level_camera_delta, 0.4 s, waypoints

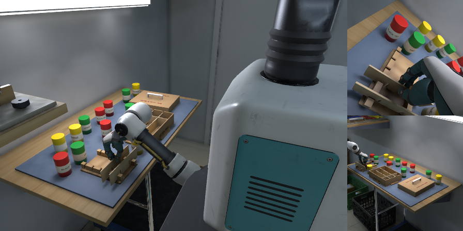R -212 538 679, 0 100 -1, -92 1 40, 0, tips 15 41 124, 24 54 126, 7 54 125, -10 40 63, -21 39 57. Base. Camera 603, 0 46 89, 100 -1 0

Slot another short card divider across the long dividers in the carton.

R500434502500501500500t502513495i498492497m499495498r500500496l500501497 B500500500
